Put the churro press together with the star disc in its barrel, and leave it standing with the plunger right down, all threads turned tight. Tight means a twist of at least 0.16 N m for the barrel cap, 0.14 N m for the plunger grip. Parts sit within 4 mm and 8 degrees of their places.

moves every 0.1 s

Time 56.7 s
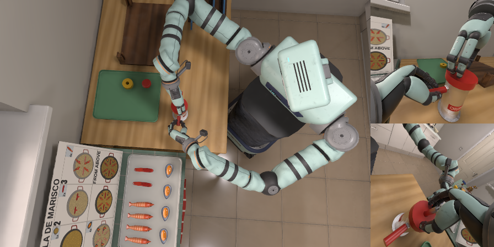C578 R494728320500600500528500404041t513513604i520566606m506566605e502694412 L492740305503561579600504494008t513473604i518453604m503451605e582734244

R502505500500498500500 Lt500488496i500505498
Lt500486496i500506498m501507497
R501503500 Lt500492498i500503499m501505498
Rt501500500
R501503500500504500500
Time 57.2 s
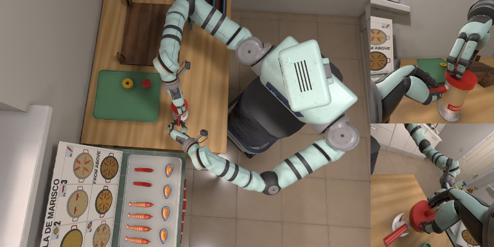C578 R494728320500600500528500404041t512513604i520566605m505566605e502695412 L493740305503561579600504494008t513473604i518453605m504451605e582734244

R501503500501525500500
R501503501501547500500i499501500 Lt500490497i499504499m500506497
R502503501501557500500t501500501 Lt500491497
R502504500501559500500
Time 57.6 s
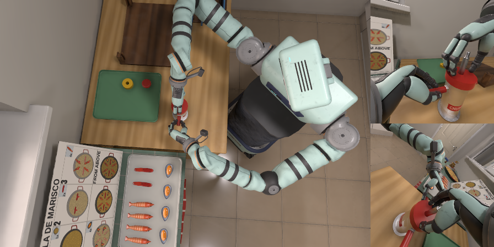C578 R494728320500600501470501405041t513513604i520566605m505567605e506691416 L493740305503562579600504494008t513472604i517452605m503451605e582734244

R501504500500559500500 Lt500491497
R500504500500559500500m500499501e474510461 Lt500492498
R500504499501559500500t499500500i500499500 Lt500490497i500505498
R500503499501555501500t498500499 Lt500488497i500506498m501507497
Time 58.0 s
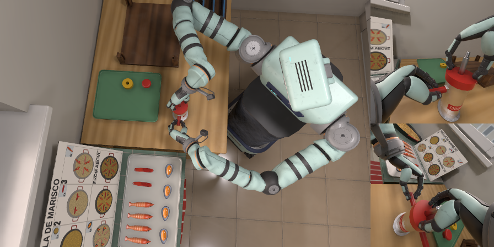C578 R494728321502600500411501454041t514512605i520567605m506566605e497693401 L493740305503561579600504494008t513473604i517452605m503451605e581734244

R501497499501534502500 Lt500490497i500505498m501506497
R501492499501508501500 Lt500488496i500506498m500507497
R501492500500478500500 Lt500486495
R502496501500454499500 Li499506498
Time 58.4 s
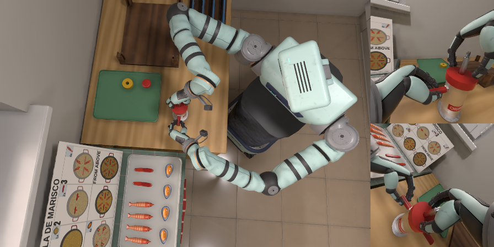C578 R494726320501600500402501478041t512513604i520566605m505566606e495692397 L492740305503561579600504493008t513472604i518453605m503451605e581734244

R502498502500443500500
R501497500499440501500
R501497499499440501500m500500499
R500497499498441500500
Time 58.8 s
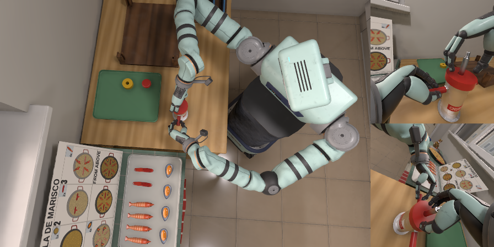C578 R494726321500600502455502411041t512513604i520566605m505566606e504691414 L493740305503562579600504494007t513472604i518453605m502451605e582734244

R499497499498441499500 Lt500490497i500505498
R499498499498446500500 Lt500488496i500506498
R500504499498466500500 Li500507498m501508496
R502509500500492499500
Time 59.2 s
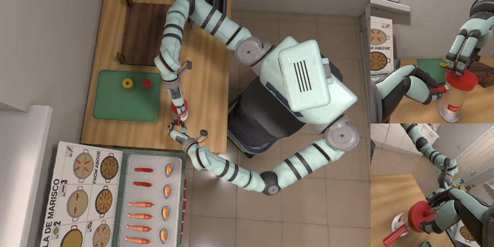C578 R494727320500600500527500404041t512513604i520566605m505566605e502695412 L492740305503561579600504494007t513472604i518453605m502451605e582734244

R502506501501523500500
R501503501501547500500
R501503501500557500500t501500501m500500501 Lt500489496i499505497
R501503500500559500500 Lt500488496i499506497
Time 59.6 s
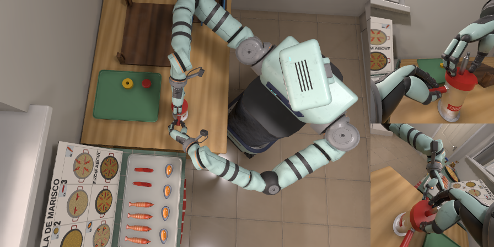C578 R494728320500600500470500405041t512512604i520566605m505567605e506691416 L493740305503562579600504494007t513472604i518453605m503451605e582734244

R501504500501559500500
R500504500500559500500m500499501
R500504499500559500500
R500502499501555501500
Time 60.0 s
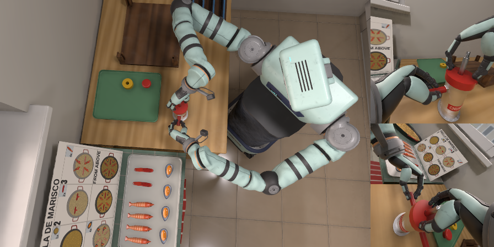C578 R494728321501600499407501464041t513512605i520566605m506566605e496695401 L493740305503561579600504494007t513472604i518453605m503451605e581734244

R501497499501534502500i500500501
R501492499501508501500t499501499
R501492500500478500500
R502496501500453499500
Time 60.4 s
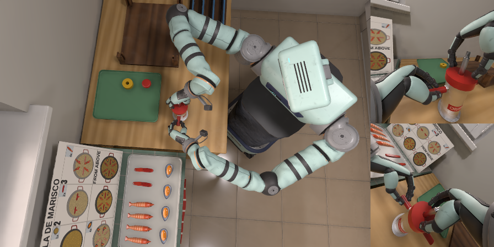C578 R494727320501600500402501478041t513513604i520566606m505566606e495693396 L492740305503561579600504493007t513472604i518453604m503451605e581734244

R502498502500443500500i500500499
R501497500499441501500
R501497499499440501500
R500497499498440500500
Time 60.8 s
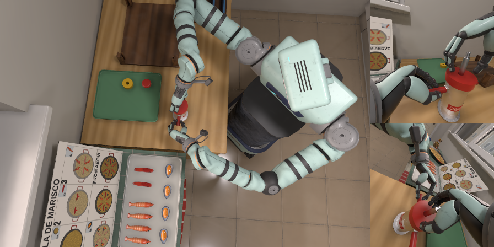C578 R494727321501600502445502416040t512513604i520566605m505566606e504693414 L493740305503562579600504494007t513472604i518453604m503451605e582734244

R499497499498442499500e497506498 Lt500490497i499504499
R499498499498446500500 Lt499492498i499503500m501507497
R501504499499465500500 Lt499491497i499504499
R502509500 Lt500489496i499505498
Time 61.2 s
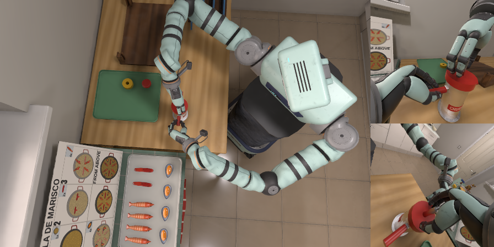C578 R494727320500600500527500404041t512513604i520566605m505566606e501697412 L492740305503561579600504493008t513473604i518453605m503451605e582734244

R502505500 Lt500487495i500506497m501507496
R501503501500500500500m500501500 Lt500486495m501508496
Lt500489496i500505498m501508496
Rt501500501 Lt499492498i499503499m501507497
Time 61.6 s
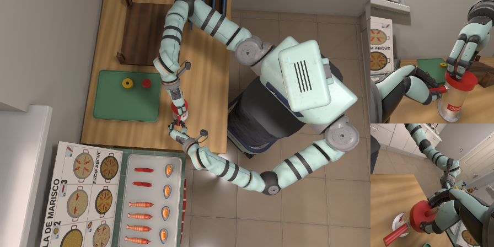C578 R494728320500600500529500404040t512513604i520566605m505566605e501697412 L493740305503561579600504494008t513472604i518453605m504451605e582734244

Ri500500501
R501505500m501501501 Lt499490497i499504499
R501508500500503500500 Lt500488496i500506498m500508496
R501510501501520500500 Lt500487496i500507498
R500511501501538499500
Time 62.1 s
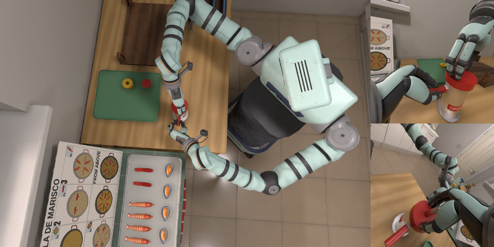C578 R494728320499600500516500401040t511513604i520566606m506566605e503695413 L493740305503562579600504494008t513472604i518453605m504451605e581734244

R500511501501545499500
R501511501501547500500t502499500 Li499507497
R501511501501547500500t503499500
R500511500501548499500
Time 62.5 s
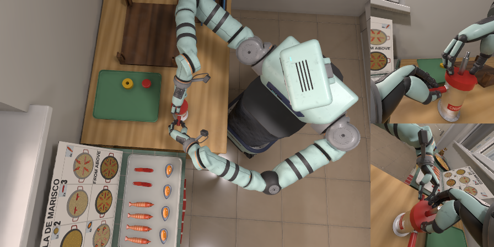C578 R494728320500600500457500410041t510513604i521566606m506567605e504693414 L493740305503561579600504494007t513471604i518452605m503450605e581734244

R499511500501548499500t505498501i499500500m499498500
R499511501501548500500t505498501
R500511501501548499500t506499501m498498501
R501510499501545500500t510499501i498502500
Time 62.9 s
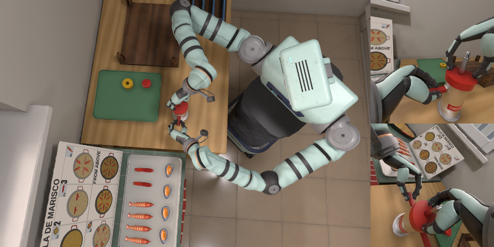C578 R494728321501600499405500469040t506512604i521565605m506566605e495696400 L493740305503561579600504494007t513471604i518452605m503450605e581734244

R501510499502528501500t512499501
R501510500501510500500t513500501i498503500
Rt515501501m499500501
Rt516501501
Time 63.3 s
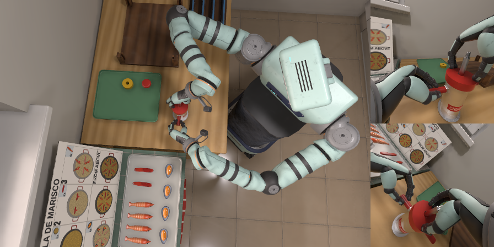C578 R494728320500600499400500492041t507511604i519566605m505565605e494693393 L493740305503561579600504494007t513471604i518452605m503450605e581734244

R500499499500500500500t516498501i499505501m499504502
R500495499500502500500t516493500i499511500m498510501
R501488499t505493500i500508500m499512501
R503470500t493495500i501503500m500509500e505481498
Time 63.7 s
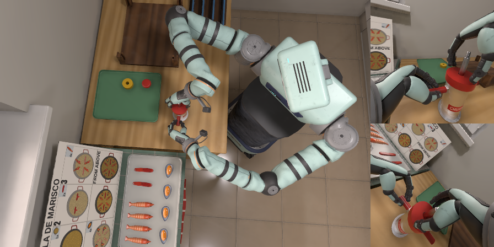C578 R494727320501600500400501493051t523508605i518573605m504571606e494691392 L492740305503561579600503493007t513472604i518453605m503450605e581734244

R502455501500500501500t490498500m501502499e508474499
R497452504499499503500m501498499
R491460509499498505500i501499500 Lt500493497i499503499
R481480519497497509500
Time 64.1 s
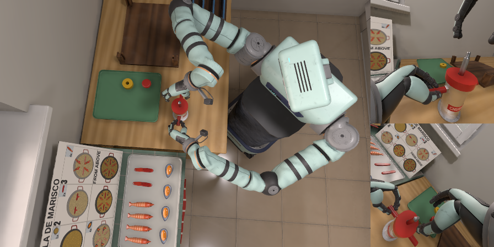C578 R492708322496600499400496492057t514505605i520574606m505574605e498683395 L493740305503561579600504493008t513472604i518453605m503450605e582734244

R473499528495496513500t499500500
R469513532496495513500 Lm500507496
R468520532497494511500 Lt500489497i500504499
R469526530499493506500 Lt500491498i500502500m501506497
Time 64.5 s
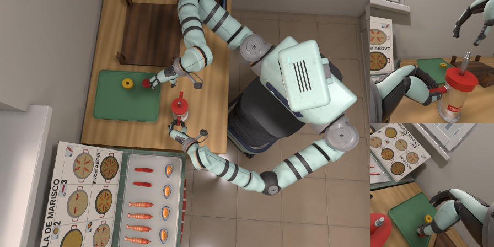C578 R477712335480598492403478485056t513505605i520573606m505574605e508687417 L492740305503562579600504494008t513473604i517453605m503452605e582734244

R471530528501494500500 Lm501506497
R471534526503495495500 Li500503499
R472538524504495491500
R473539523505496489500
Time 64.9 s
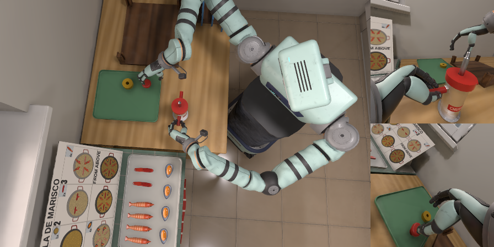C578 R466725346484599494404483477056t513505605i520573606m505574605e519685426 L493740305503561579600504494008t513473604i518453605m504451605e582734244

R475537522505496489500 Lt500490497
R481529517504497491500 Lt500491497
R488519511502498494500 Lt500489497i499504499
R495509506 Lt500488496i499505498m500508496
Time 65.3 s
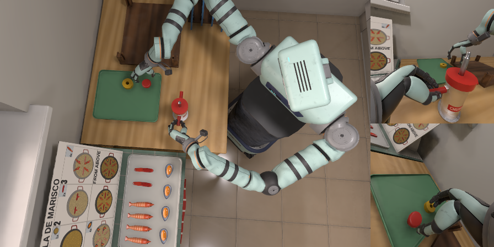C578 R456741355500600500405500470056t513505605i520573606m505574605e517685425 L492740305503562579600504494008t513473604i518453605m504451605e582734244

Lt500486495i499506498
hold
hold
R501505499501500500500t500501500i500498500m500497500
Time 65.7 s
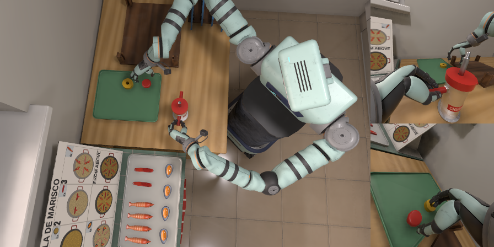C578 R455742355500600500405500470056t513505605i520573606m505574605e517685426 L493740305503561579600504493007t513472604i517453605m503451605e582734244

R500512499i500499500m500499500
R500519499t500507500i500497500m500496500
R501523499t500502500i500499500m501499500
R501522499t500504500i500497500m500497500
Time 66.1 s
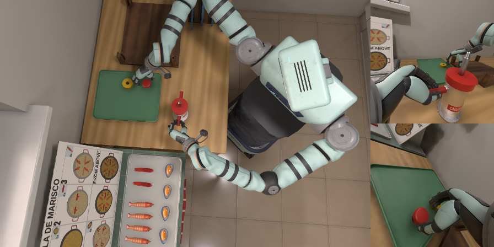C578 R455751355500600501405500470050t513508605i520571605m505571605e515687424 L493740305503561579600504494008t513472604i517453605m503451605e582734244

R501519500t500500499m500498500
R501513500t500506500i500493500m500495500
R501508500t500504500i500495500m500495500
R501503500t500505500i500495500m500495500
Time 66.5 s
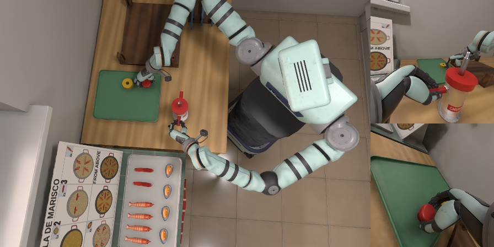C578 R455757355500600501405500470041t513512605i520566606m505566605e513688423 L493740305503561579600504494007t513472604i517453605m503451605e582734244

Rt500504500i500498500m500495500
Rt500502500m500499500
Rt500509499i499495499m500497499
Rt501515497i499492499m500494498
Rt501517497m500493498
Rt501517497i499490499m500492498
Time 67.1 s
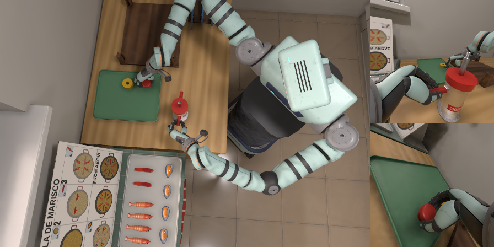C578 R455757355500600501405500470037t513514604i520565605m505564605e513688423 L493740305503561579600504493007t513472604i517453605m503451605e582734244

Ri499490498m500491498
R501497500500499500500
R501489500500497500500
R501479500500496500500
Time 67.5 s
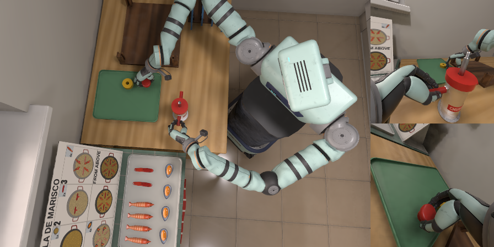C578 R455754355500600501405500467037t513514605i520564605m505564605e514688423 L493740305503561579600504493008t513472604i517453605m503451605e582734244

R501464500500493500500e507498505
R501450499500490500500e508498507
R503443498500487500500
R505441496500485500500
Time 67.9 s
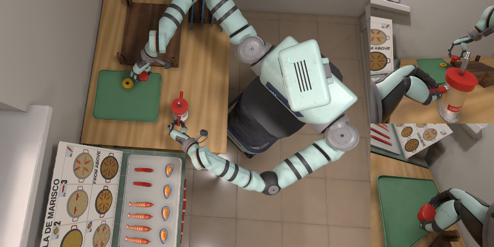C578 R455732354500600501412500452037t513514605i520564605m505563605e518686427 L493740305503561579600504494007t513472604i517453605m503451605e582734244

R512445490500481500500
R520451483500478499500
R529461475500475499500
R536471468500471500500
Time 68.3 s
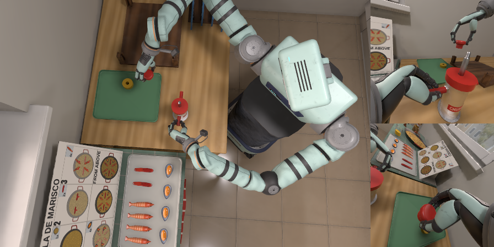C578 R465713346500600501434500425037t513514605i520564605m505563605e517685426 L493740305503561579600504494007t513472604i517453605m503451605e582734244

R541479464500470500500
R544485462500470499500
R544488462500471499500
R542490464499472499500 Lt499487496
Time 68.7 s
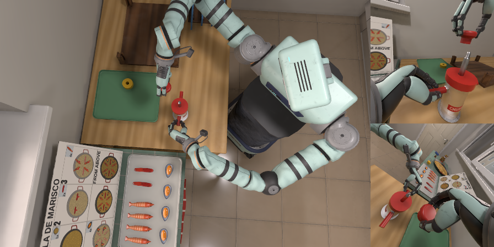C578 R484707330499600501474501403037t513514605i520564605m505563605e510686419 L493740305503561579600504494007t513472604i517453605m503451605e582734244

R535495470499476499500
R528499476500482499500
R518502485500488499500
R510503492500494499500
